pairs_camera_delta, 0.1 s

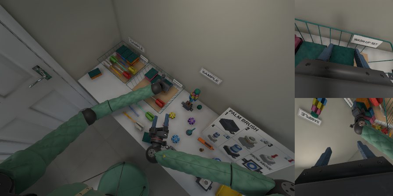R 82 112 794, 23 -87 44, -64 21 74, 82. L 177 -130 1139, 57 -30 76, 73 62 -30, 66. Base. Camera 1040, -3 -41 -91

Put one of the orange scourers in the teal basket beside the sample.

R: position x=+0 y=+0 z=+0 rotation rx=+0.1 ry=+0.0 rz=+0.0 | L: position x=-6 y=-3 z=+7 grip=+14 | base forward=+0 left=+0 turn_left=+0.0
